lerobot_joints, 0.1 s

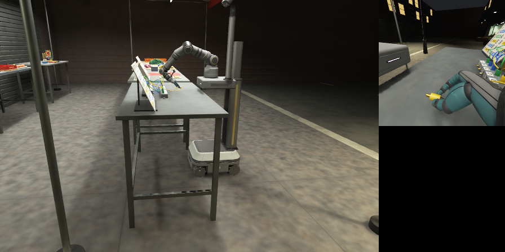R joints -17 60 -30 89 -125 -95 68, 365 63 862, -68 1 -73, 1 100 1, 3, tips 13 27 104, 13 49 105, 6 37 54. Torso joints 576. Base. Camera 610 2263 1203, -15 -94 -31, -99 15 2
{"j1.pos": -17.3, "j2.pos": 60.0, "j3.pos": -30.4, "j4.pos": 89.2, "j5.pos": -125.4, "j6.pos": -95.4, "j7.pos": 68.3, "grip.pos": 4, "thumb_x.pos": 12.9, "thumb_y.pos": 27.2, "thumb_z.pos": 104.1, "index_x.pos": 13.4, "index_y.pos": 49.3, "index_z.pos": 105.0, "middle_x.pos": 5.8, "middle_y.pos": 37.3, "middle_z.pos": 54.0, "t1.pos": 575.9, "forward.pos": 0.0, "left.pos": 0.0, "turn_left.pos": 0.0}

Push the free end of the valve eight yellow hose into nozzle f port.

{"j1.pos": -18.9, "j2.pos": 55.7, "j3.pos": -31.6, "j4.pos": 91.2, "j5.pos": -125.9, "j6.pos": -95.7, "j7.pos": 69.9, "grip.pos": 0, "thumb_x.pos": 13.9, "thumb_y.pos": 35.7, "thumb_z.pos": 102.1, "index_x.pos": 14.4, "index_y.pos": 41.2, "index_z.pos": 102.9, "middle_x.pos": 5.8, "middle_y.pos": 37.3, "middle_z.pos": 53.9, "t1.pos": 576.0, "forward.pos": 0.0, "left.pos": -0.2, "turn_left.pos": 0.0}
